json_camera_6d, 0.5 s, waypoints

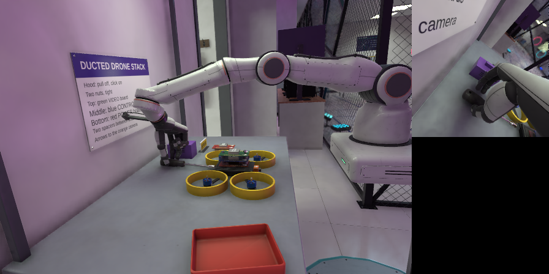R -145 87 1002, 9 96 27, 35 -29 89, 46, tips 21 33 176, 34 100 178, 9 101 178, -14 57 94, -30 55 85. Base. Camera 1215, -8 -97 -25
{"arm": {"position": [-0.145, 0.087, 1.002], "rotation": [-0.933, -0.012, 0.359, 0.347, -0.285, 0.893], "gripper": 0.046, "thumb": [0.021, 0.033, 0.176], "index": [0.034, 0.100, 0.178], "middle": [0.009, 0.101, 0.178], "ring": [-0.014, 0.057, 0.094], "little": [-0.030, 0.055, 0.085]}, "base": [0.000, 0.000, 0.000]}

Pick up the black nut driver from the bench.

{"arm": {"position": [-0.146, 0.104, 1.007], "rotation": [-0.935, -0.019, 0.355, 0.345, -0.284, 0.895], "gripper": 0.046, "thumb": [0.021, 0.033, 0.176], "index": [0.034, 0.100, 0.178], "middle": [0.009, 0.101, 0.178], "ring": [-0.014, 0.056, 0.093], "little": [-0.030, 0.056, 0.085]}, "base": [0.000, 0.000, 0.000]}
